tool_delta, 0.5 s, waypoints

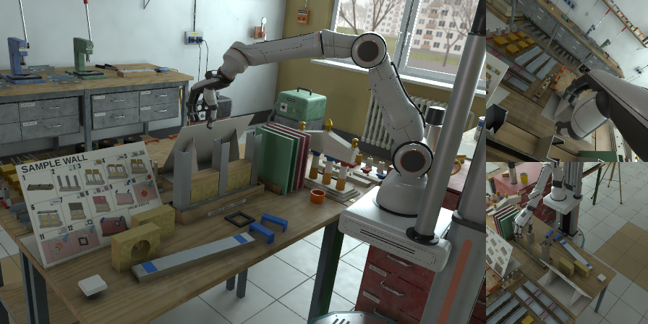R -114 433 1491, -2 100 4, -71 -4 70, 63, tips 21 24 177, 34 108 178, 9 108 178, -14 57 94, -30 56 84. Base. Camera 759, 3 36 93, 100 -9 0

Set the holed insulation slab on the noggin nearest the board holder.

R678418514497500500499t500501500i500500500m500500500l500500500 B500500500
